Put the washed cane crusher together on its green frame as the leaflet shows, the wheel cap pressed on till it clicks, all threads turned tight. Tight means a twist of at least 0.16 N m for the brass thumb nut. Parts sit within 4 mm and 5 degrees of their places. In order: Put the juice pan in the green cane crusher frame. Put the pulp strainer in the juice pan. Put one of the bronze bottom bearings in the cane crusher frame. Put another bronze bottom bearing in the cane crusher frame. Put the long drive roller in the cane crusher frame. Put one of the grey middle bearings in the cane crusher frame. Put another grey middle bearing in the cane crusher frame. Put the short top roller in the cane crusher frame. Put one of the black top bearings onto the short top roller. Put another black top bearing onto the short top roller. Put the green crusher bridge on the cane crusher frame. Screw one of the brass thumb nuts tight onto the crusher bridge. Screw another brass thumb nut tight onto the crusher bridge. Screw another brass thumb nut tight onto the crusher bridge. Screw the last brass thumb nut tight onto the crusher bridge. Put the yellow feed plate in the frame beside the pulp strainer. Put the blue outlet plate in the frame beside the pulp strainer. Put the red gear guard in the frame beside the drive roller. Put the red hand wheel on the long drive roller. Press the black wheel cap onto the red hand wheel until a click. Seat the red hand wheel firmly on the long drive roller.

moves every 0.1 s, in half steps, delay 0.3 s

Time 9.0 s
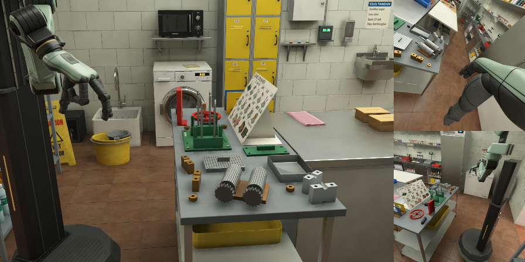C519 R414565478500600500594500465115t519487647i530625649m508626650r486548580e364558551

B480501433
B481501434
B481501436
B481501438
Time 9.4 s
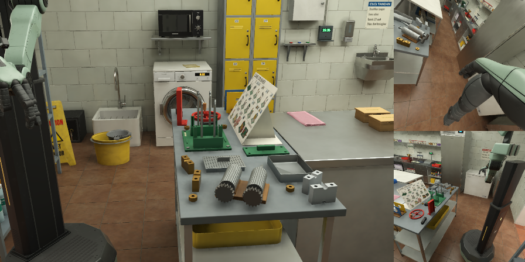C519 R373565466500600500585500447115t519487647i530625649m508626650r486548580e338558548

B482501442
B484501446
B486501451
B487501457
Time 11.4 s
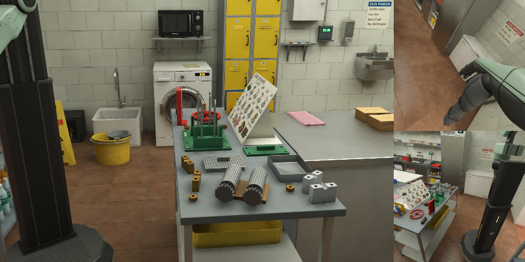C519 R308565452500600500559500420115t519487647i530625649m508626650r486548580e304558542

B560500501
B562500501
B563500501
B564500501
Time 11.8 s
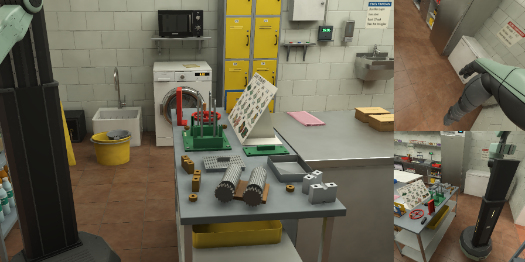C519 R323565432500600500559500420115t519487647i530625649m508626650r486548580e318558523

B563500501
B562500501
B560500501
B557500500
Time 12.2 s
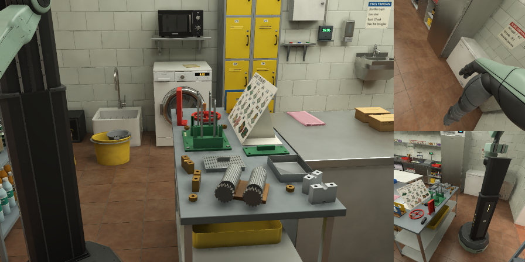C519 R340565410500600500560500420115t519487647i530625649m508626650r486548580e335558501

B554500500
B549500501
B544500501
B539500500
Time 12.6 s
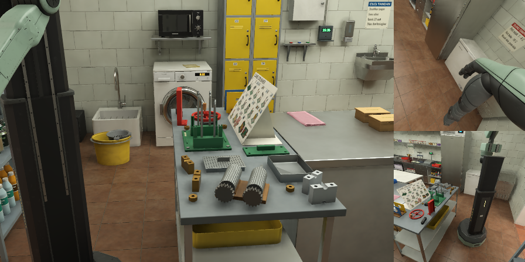C519 R357565386500600500560500420115t519487647i530625649m508626650r486548580e354558475

B533500500
B526500501
B520500501
B513500500
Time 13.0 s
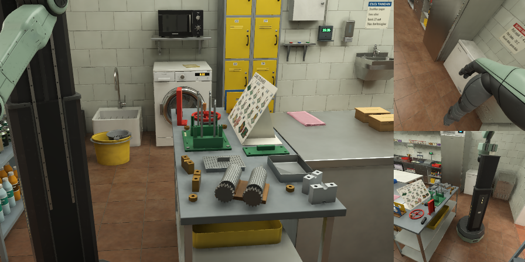C519 R367565374500600500560500420115t519487647i530625649m508626650r486548580e363558464

hold
B501500503
B501500509
B502500516
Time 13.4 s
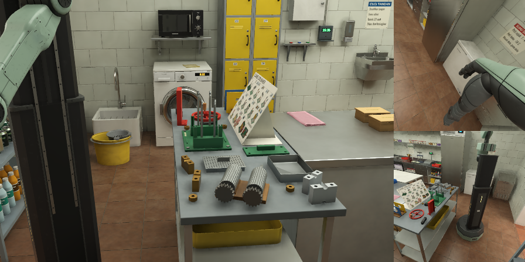C519 R372565367500600500560500420115t519487647i530625649m508626650r486548580e368558456

B503500522
R506502497 B504500528
B504500534
R501498501 B505501540
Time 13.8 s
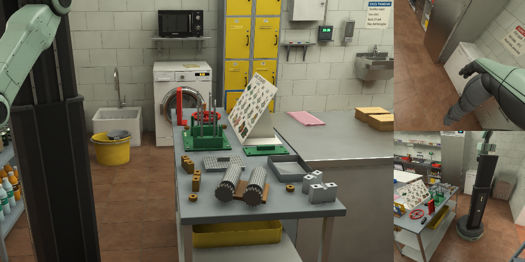C519 R377565367500600500562500422115t519487647i530625649m508626650r486548580e371558456

B506501545
B506501549
B507501553
R503500500 B508501558
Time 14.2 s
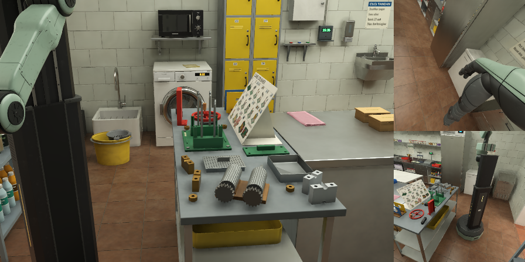C519 R402565367500600500572500431115t519487647i530625649m508626650r486548580e385558454

B508501561
B508501564
B509501565
R501500502 B509501567
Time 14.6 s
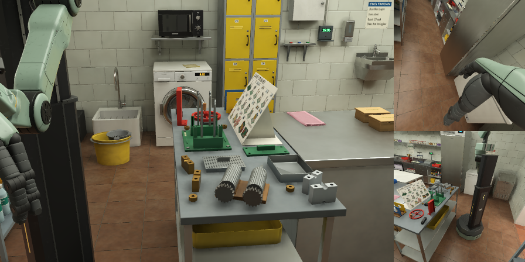C519 R432565371500600500582500442115t519487647i530625649m508626650r486548580e398558453

B509501568
B509501568
B509501567
B508501566
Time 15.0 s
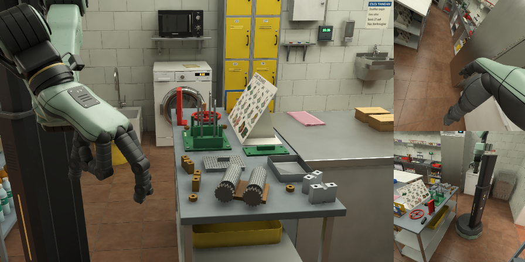C519 R474565385500600500593500462115t519487647i530625649m508626650r486548580e425558458

B508501564
B508501562
B507501558
B507501555
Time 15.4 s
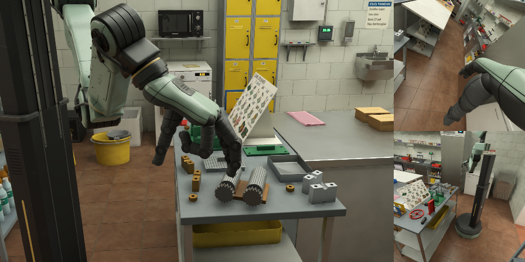C519 R503565402500600500598500480115t519487647i530625649m508626650r486548580e440558465

B507501551
R498500500 B506501546
B505501540
B504501535
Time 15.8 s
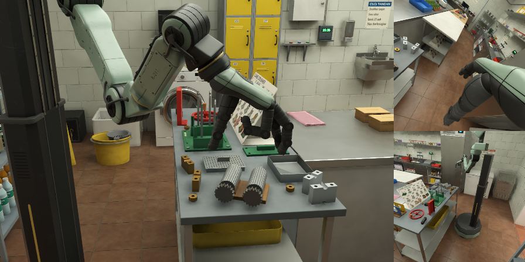C519 R529565424500600500600500497115t519487647i530625649m508626650r486548580e456558475

R498498498 B503501530
B503501524
B502501517
R498500498 B501501510
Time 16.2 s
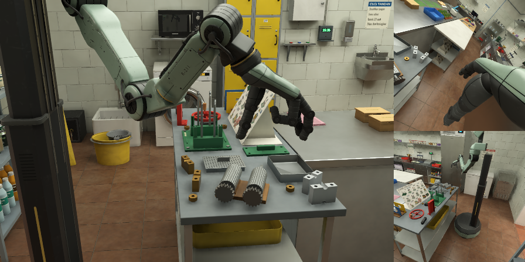C519 R544565441500600500600500509115t519487647i530625649m508626650r486548580e466558483

hold
hold
hold
hold
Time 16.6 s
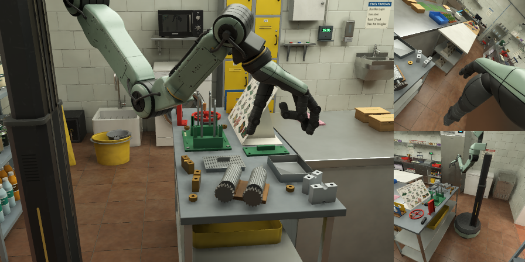C519 R549565447500600500599500513115t519487647i530625649m508626650r486548580e470558487

hold
R509494514t500502501i500495501m500498500 B500500500
R519486526498500500500t500505501i500492501m500494500
R530476541496500497500t500508501i500490500m500491500
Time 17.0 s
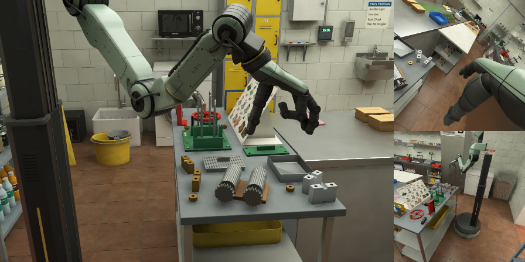C519 R549565447500600500599500513115t519487647i530625649m508626650r486548580e470558487

R540468553497502495500t500511501i500490500m500490500
R551460570495502495500t500510501i500490500m500490500
R557458579493500494500i500490500m500490500
R557462588493500494500t500504498i500490500m500489500
